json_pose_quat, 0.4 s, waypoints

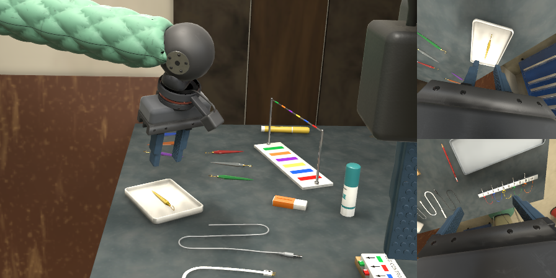R 670 115 320, 0 0 -100, 0 -100 0, 110. L 458 788 101, -19 26 -95, -82 -57 0, 34. Camera 581 -64 457, -5 93 -35, 100 7 2
{"right": {"position": [0.670, 0.115, 0.320], "rotation": [0.001, 1.000, 0.000, -0.001], "gripper": 0.110}, "left": {"position": [0.458, 0.788, 0.101], "rotation": [0.075, -0.875, 0.455, 0.147], "gripper": 0.034}}

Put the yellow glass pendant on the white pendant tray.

{"right": {"position": [0.671, 0.116, 0.319], "rotation": [0.001, 1.000, 0.000, 0.000]}, "left": {"position": [0.458, 0.788, 0.113], "rotation": [0.075, -0.875, 0.455, 0.148], "gripper": 0.071}}
